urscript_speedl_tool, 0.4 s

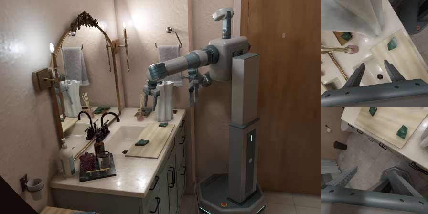R 202 773 2155, -6 84 -54, -21 52 83, 128. L -130 787 2159, -17 97 16, 75 23 -62, 72. Base. Camera 958, -2 34 94, 100 6 0

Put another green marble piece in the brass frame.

speedl(in_tool([0.000, 0.000, 0.000, 0.00, 0.00, 0.00]), a=5) # right
rq_move(0) # right
speedl(in_tool([0.045, 0.151, 0.128, -0.32, 0.13, -0.30]), a=5) # left
rq_move(111) # left
set_base([0.000, 0.000, 0.000])
